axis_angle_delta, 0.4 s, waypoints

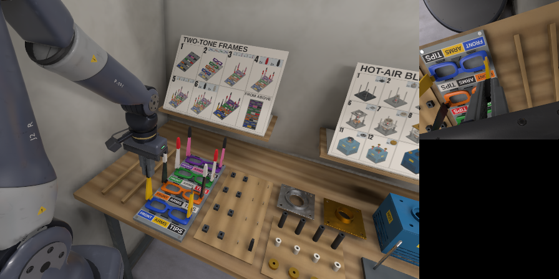R 338 -163 131, 1 -1 -100, 56 83 0, 9. Camera -154 -221 568, 81 -19 -55, -18 -98 8

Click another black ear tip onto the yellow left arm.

position: -0.1 0.0 -0.3; gripper: 2.2
